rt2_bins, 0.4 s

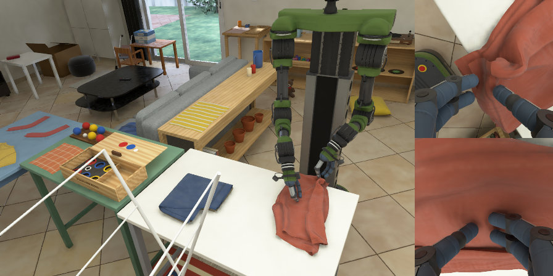R 618 75 804, 0 34 -94, -98 -20 -7, 12, tips 0 -15 145, 12 14 146, -12 14 146. L 441 140 837, 20 -13 -97, 80 -55 24, 19, tips 0 19 145, 12 -15 147, -12 -18 146. Base. Camera 1736 401 1852, -69 -50 -52, -54 84 -9

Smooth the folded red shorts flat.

0 128 128 128 128 128 128 230 128 128 128 128 129 129 128 128 128 113 135 128 109 98 146 150 128 137 128 128 118 128 128 119 128 128 128 128
